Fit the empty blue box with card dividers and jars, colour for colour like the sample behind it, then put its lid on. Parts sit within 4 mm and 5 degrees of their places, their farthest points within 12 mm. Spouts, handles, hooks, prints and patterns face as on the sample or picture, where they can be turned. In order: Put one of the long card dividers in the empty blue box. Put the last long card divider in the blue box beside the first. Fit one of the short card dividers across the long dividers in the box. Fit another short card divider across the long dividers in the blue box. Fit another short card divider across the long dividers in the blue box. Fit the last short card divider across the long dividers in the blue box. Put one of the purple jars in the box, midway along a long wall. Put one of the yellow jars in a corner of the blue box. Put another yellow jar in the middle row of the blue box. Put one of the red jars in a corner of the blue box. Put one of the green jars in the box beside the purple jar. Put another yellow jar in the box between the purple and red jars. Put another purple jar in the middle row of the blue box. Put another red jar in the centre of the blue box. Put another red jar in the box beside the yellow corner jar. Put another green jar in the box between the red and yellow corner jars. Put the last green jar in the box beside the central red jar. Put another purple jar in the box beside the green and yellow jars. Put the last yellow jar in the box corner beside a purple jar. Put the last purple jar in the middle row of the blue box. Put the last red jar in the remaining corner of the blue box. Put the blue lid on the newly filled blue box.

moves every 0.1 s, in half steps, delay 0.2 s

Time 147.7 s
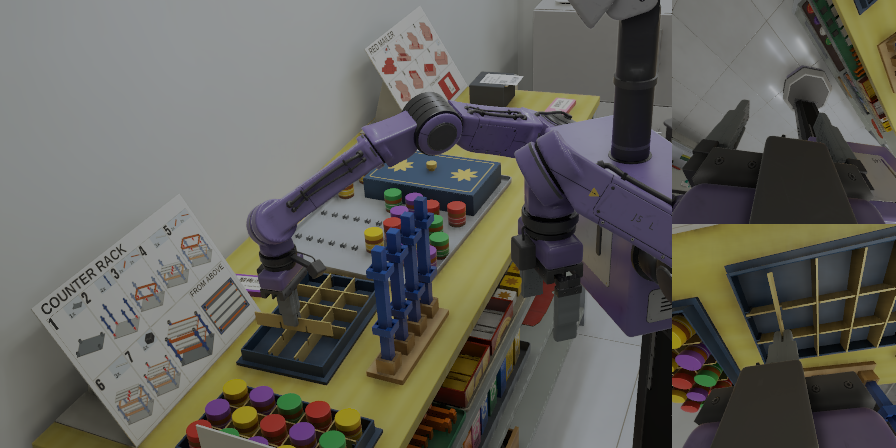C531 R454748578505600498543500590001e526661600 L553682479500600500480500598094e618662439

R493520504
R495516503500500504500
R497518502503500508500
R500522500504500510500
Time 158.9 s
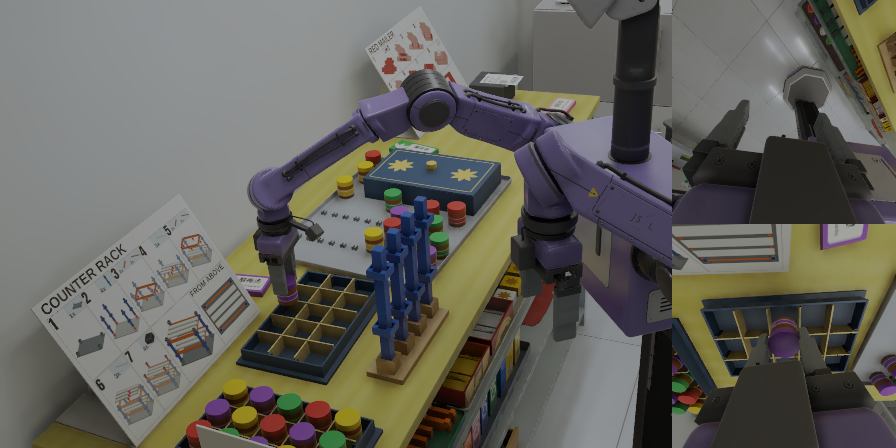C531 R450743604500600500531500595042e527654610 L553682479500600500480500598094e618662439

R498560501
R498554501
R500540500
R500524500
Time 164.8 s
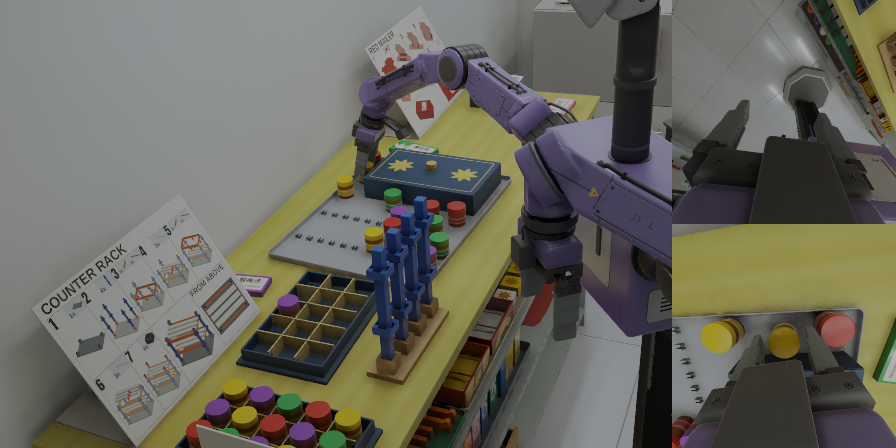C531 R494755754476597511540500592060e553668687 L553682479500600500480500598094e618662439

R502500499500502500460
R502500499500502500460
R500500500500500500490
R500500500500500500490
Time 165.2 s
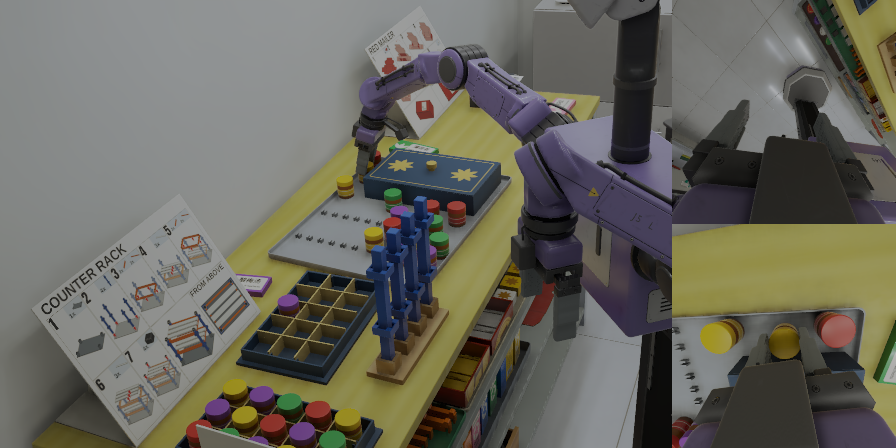C531 R494755754476597511540500592042e553668687 L553682479500600500480500598094e618662439

R500500500500500500490
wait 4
R500486500
R499470498
R498438497
R498414489500496500500
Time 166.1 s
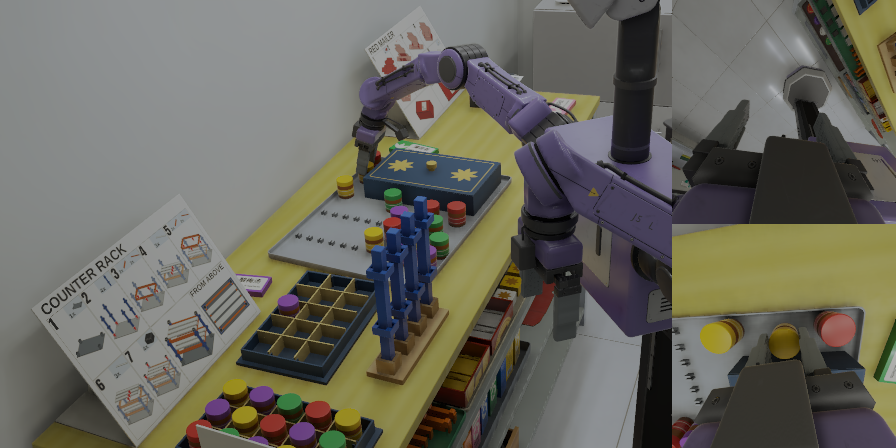C531 R494755754477597511541500591042e553667687 L553682479500600500480500598094e618662439

R494402461500488500500
R489406429500478500500e510410456
R484430395500470500500e497404436
R481458372499464498500e492412427
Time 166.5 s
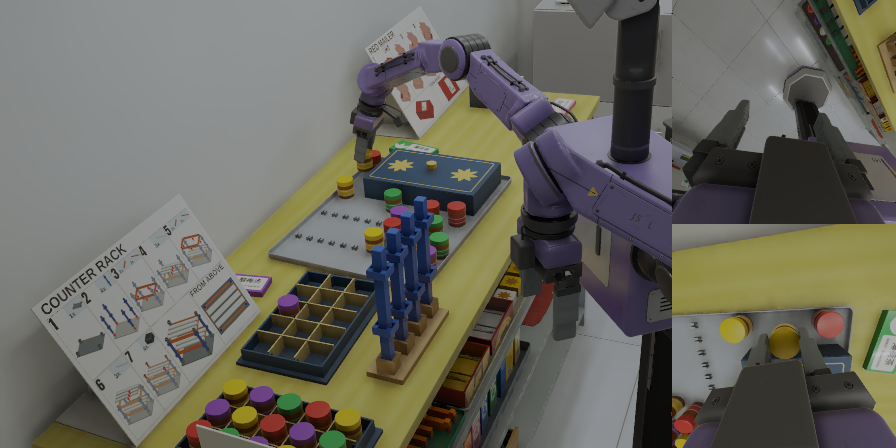C531 R493744752476596511539500592042e554660684 L553682479500600500480500598094e618662440

R478484360499460498500e495426432
R478496356499458498500e496438434
R477500354498456501500e497446436
R478502351498456501500
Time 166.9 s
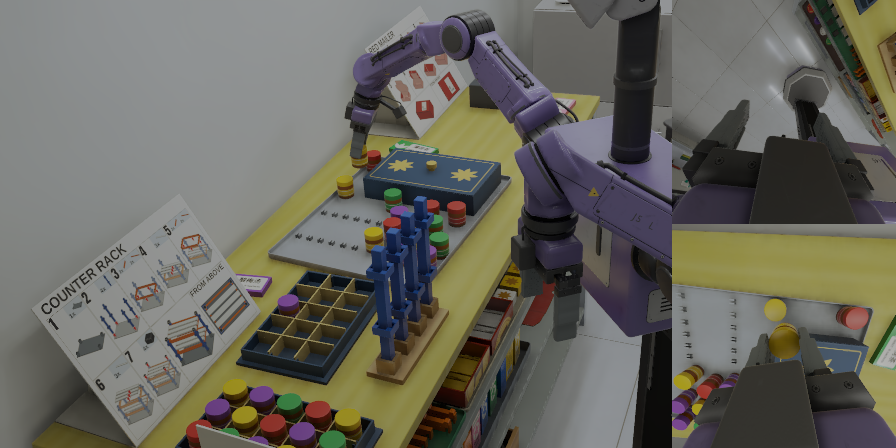C531 R490735734475597506521499598042e554645674 L553682479500600500480500598094e618662440

R478502351497456499500
R478502351499456498500
R478502351499458498500
R479502353500458500500
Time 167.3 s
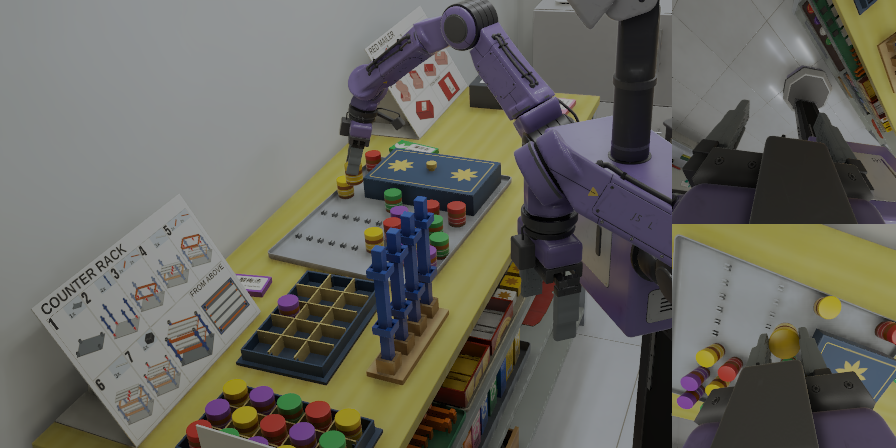C531 R486735710474596500497499600042e554637664 L553682479500600500480500598094e618662440

R479502353500458500500
R479502353498456501500
R479502353497456499500
R478500356498456501500
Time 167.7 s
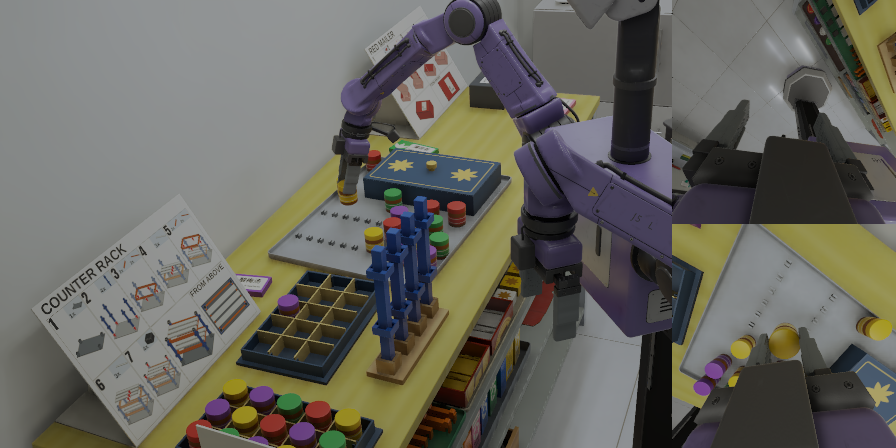C531 R482735686475597494473499596042e555632656 L553682479500600500480500598094e618662440

R478500356500458500500
R478500356500458500500
R480500355499458498500e477498456
R480502355499458498500e475500457
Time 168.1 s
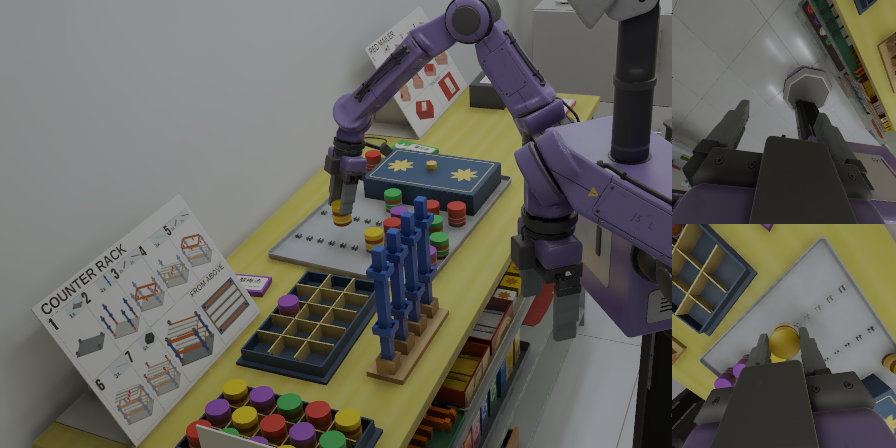C531 R478736663477597488450499587042e554630650 L553682479500600500480500598094e618662440

R480502355498456501500e472504456
R478504356498458501500
R479506357498458501500
R479508357500458500500
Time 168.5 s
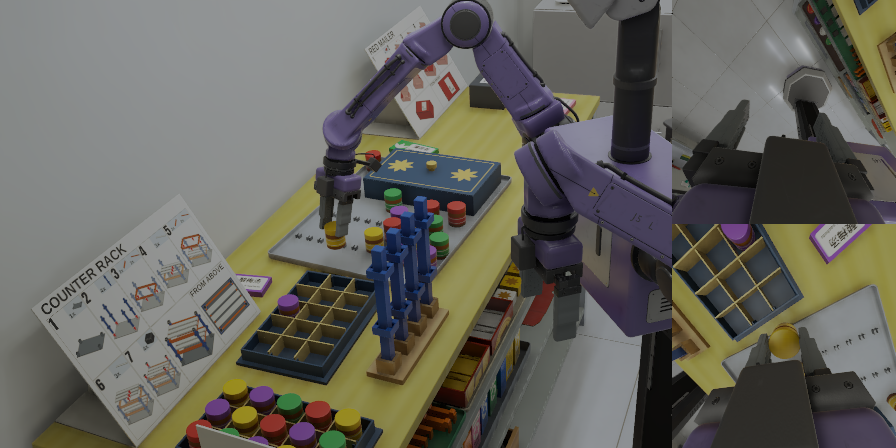C531 R475736639481597483431500573042e550629643 L553682479500600500480500598094e618662440

R479510357498458501500
R478512356498458501500
R479512357498458501500
R479512357500458500500
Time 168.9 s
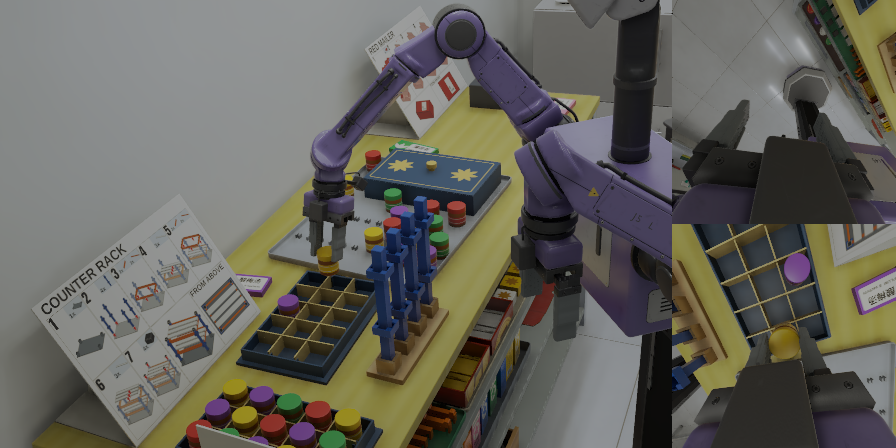C531 R471737615486597479416499554042e544632635 L553682479500600500480500598094e618662439

R479512357500458500500
R479512357498458501500
R479512362498460501500
R481510372498462501500e465552437
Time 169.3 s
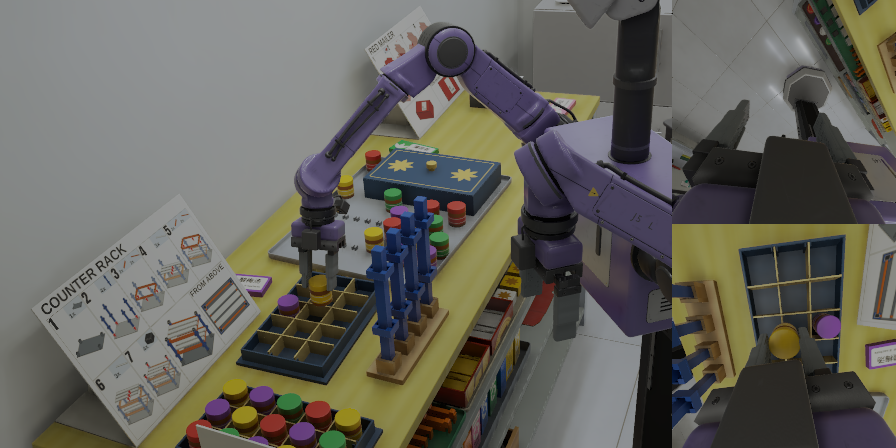C531 R467739592492597476405500532042e537637626 L553682479500600500480500598094e618662439

R486508398498470501500e473544446
R490504428498478501500
R496502460
R498500482500494500500
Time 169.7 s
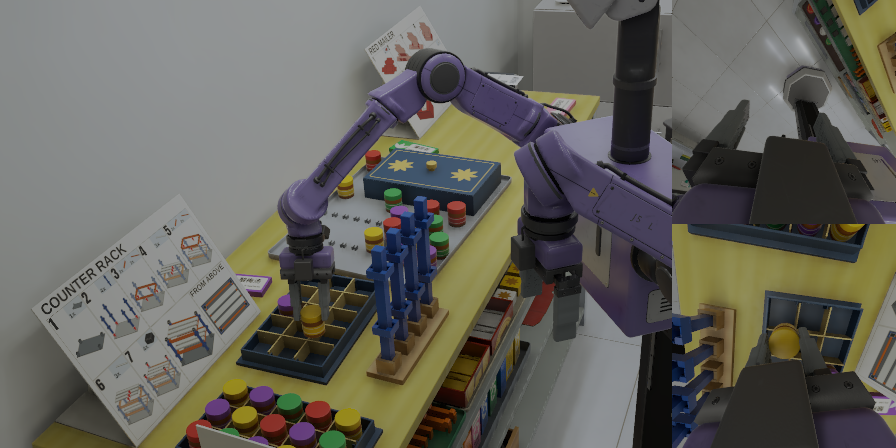C531 R464742570497597475401500511042e531646616 L552682479500600500480500598094e618662440

hold
hold
hold
R501508502
